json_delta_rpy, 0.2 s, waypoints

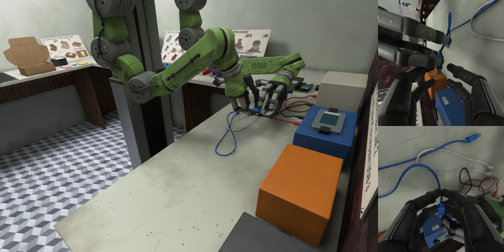R 476 -10 946, 27 39 -88, -1 92 40, 0, tips 19 -6 147, 18 8 147, -18 13 146, -18 -12 146. L 528 4 947, 0 -92 -40, -1 40 -92, 23, tips 18 18 147, 18 -20 146, -18 -18 147, -18 18 147. Base. Camera 726 -621 1244, -57 66 -48, 78 63 -7

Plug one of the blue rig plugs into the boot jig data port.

{"right": {"grip": 0.01, "thumb": {"thumb_x": -0.2, "thumb_y": 32.6, "thumb_z": -22.1}, "index": {"index_x": 0.0, "index_y": -43.9, "index_z": -34.1}, "middle": {"middle_x": 0.0, "middle_y": -40.9, "middle_z": -27.6}, "ring": {"ring_x": 0.0, "ring_y": 41.2, "ring_z": -28.7}}, "left": {"position": {"x": -1.7, "y": 50.0, "z": 0.0}, "thumb": {"thumb_x": 0.0, "thumb_y": -0.7, "thumb_z": -0.2}, "index": {"index_x": 0.0, "index_y": 0.9, "index_z": 0.0}, "middle": {"middle_x": 0.0, "middle_y": 0.2, "middle_z": -0.3}, "ring": {"ring_x": 0.0, "ring_y": -0.2, "ring_z": -0.3}}, "base": {"forward": 0.1, "left": -0.4, "turn_left": 0.0}}
